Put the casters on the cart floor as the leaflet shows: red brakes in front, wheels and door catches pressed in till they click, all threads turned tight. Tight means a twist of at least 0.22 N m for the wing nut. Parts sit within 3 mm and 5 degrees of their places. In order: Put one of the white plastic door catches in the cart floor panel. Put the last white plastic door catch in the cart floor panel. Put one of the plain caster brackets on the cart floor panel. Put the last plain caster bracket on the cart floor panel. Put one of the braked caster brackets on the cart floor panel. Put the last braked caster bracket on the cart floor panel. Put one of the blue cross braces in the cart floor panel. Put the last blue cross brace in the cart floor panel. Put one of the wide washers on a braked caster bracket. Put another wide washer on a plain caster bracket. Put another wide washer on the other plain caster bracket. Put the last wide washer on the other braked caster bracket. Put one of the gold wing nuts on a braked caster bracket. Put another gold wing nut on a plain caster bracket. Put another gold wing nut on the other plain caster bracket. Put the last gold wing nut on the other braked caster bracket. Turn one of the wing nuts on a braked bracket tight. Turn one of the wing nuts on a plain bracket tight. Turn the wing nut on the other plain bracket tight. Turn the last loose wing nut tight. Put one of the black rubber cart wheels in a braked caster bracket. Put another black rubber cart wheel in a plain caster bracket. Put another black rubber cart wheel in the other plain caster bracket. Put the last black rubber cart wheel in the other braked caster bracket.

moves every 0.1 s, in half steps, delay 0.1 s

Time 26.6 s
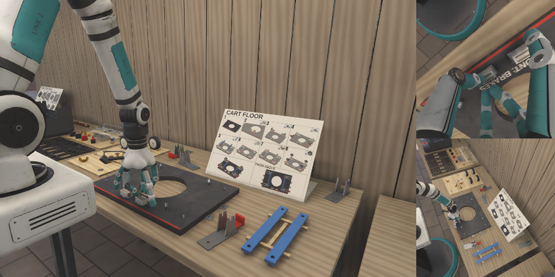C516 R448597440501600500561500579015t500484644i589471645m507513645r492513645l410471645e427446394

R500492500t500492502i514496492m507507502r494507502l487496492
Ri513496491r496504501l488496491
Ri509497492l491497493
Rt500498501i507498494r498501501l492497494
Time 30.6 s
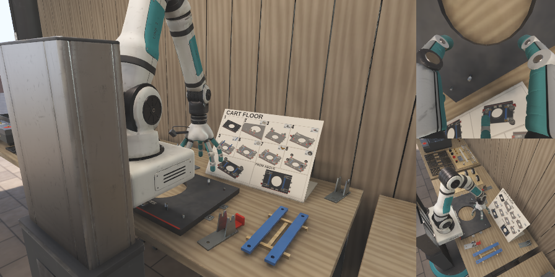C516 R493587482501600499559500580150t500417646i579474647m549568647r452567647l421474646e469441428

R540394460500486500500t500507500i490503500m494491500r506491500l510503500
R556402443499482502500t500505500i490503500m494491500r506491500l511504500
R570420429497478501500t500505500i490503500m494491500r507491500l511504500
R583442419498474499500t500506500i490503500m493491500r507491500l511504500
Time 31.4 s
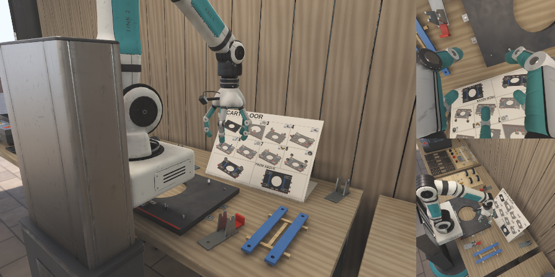C516 R520554456500600501532499595103t500435647i556482647m534546647r467546647l446482646e455436400

R609498424496466498500t500509500i489503500m493490500r507490500l511504500
R618500438496466498500t500509500i489503500m493490500r507490500l511503500
R626498452498466499500t500510500i488504500m493490500r506491500l511503500
R632498474498466499500t500511500i494502500m497495500r503496500l505501500
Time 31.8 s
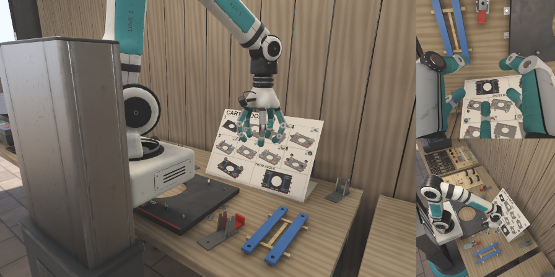C516 R544552440500600500507500600077t500446647i543486647m526535647r475534647l459487647e464437405

R633498496499466497500t500511500i494502500m497496500r502497500l504502500
R632500520499468497500t500511500l502501500
R627500537498468499500t500503499i493502498m496494498r504495498l506502498
R621500554498468499500t500513495i478507491m487482491r513482491l521507491
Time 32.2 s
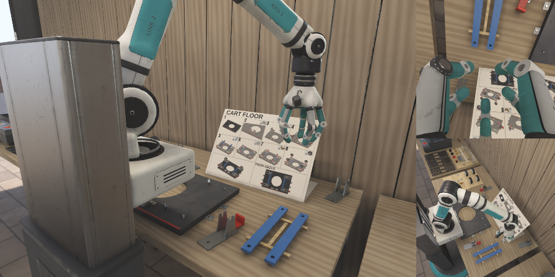C516 R572551438500600500482500598059t500460647i535488647m521529647r479529647l465489647e486442410

R615502567501468498500t500502500i499500500m500500499r500500501l500500501
R610508573501468498500t500503500i497501500m498498500r502498500l502501500
R608516574501470498500t500498503i511497504m507509504r493509504l489496504
R603532570501472498500
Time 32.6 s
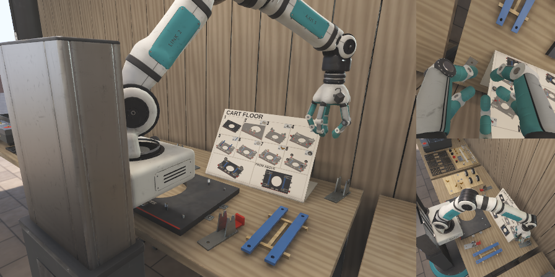C516 R597551452499600499459500591044t500466645i527491645m517523644r483523645l473491645e507455419

R594548566501474498500
R581570557501478498500
R569592548503482499500
R550612536503484499500
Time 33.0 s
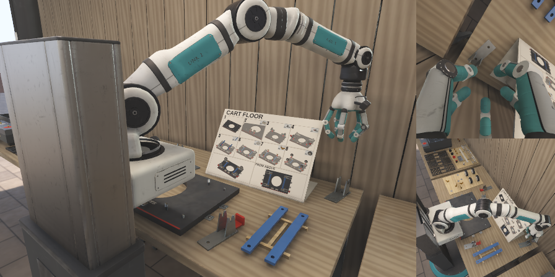C516 R618560466499600499442500582053t500465647i533490647m520527646r479527646l467489646e526477429

R531626524501488498500
R514614512502494496500
R505592504
R500560500
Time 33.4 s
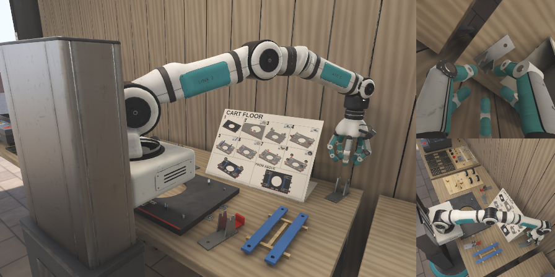C516 R626584471499600500435500576053t500465647i533489647m521528646r479528646l467489646e535498433

R498536499
R498516499
R498506499
R498502499
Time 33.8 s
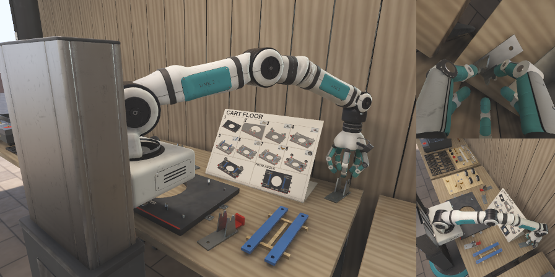C516 R626593471500600500435500576053t500465647i533489647m521528646r479528646l467489646e536502434

hold
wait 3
R496500498
hold
hold
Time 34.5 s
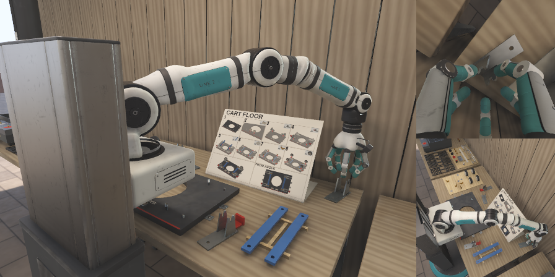C516 R626593471500600500436500576053t500465647i533489647m521528646r479528646l467489646e535502434

hold
R496516498500498500500
R492534499
R494546500500498500500
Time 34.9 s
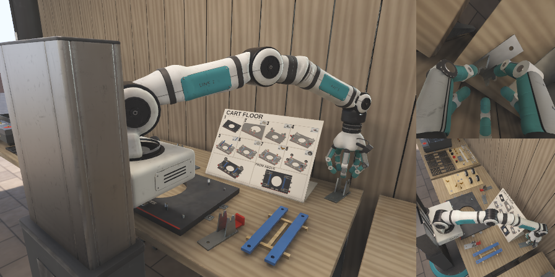C516 R626594471500600500435500576053t500465647i533489647m521528646r479528646l467489646e535502434

R496550498500498500500
R499546497
R499536497
R498520499
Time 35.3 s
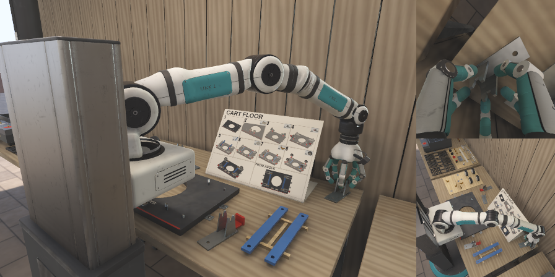C516 R625604471500600500434500575053t500465647i533489647m521528646r479528646l467489646e537507434

hold
hold
hold
Rt500504499i497501500m498498500r502498500l502501500
Rt500508499i493502500m496495500r504495500l506502500
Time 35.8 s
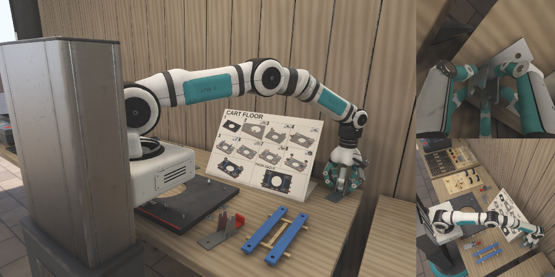C516 R625606471500600500434500575053t500466647i533489647m521528646r479528646l467489646e537508434

Rt500511500i490503500m494493500r506492500l509503500
Rt500510500i490503500m493491500r507491500l511504500
Rt500502499i496501498m498497498r502497498l503501498
Rt500511493i484505490m490486491r510486490l515505491
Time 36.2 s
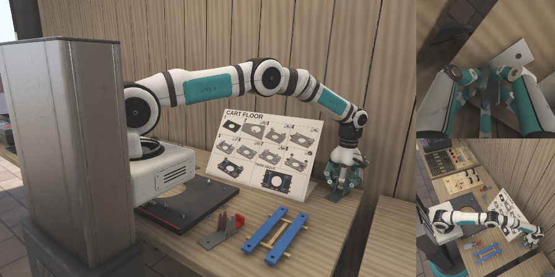C516 R625606471500600500434500575037t500474648i524492647m515522647r484522647l476492647e537508434

Rt500523484i471509478m482474478r518473477l528509479
Rt500530480i467511473m479470473r521469472l533511474
Rt500531478i479507482m484473477r516472477l522507482
Rt500536476i485504489m489473480r512473480l516503489
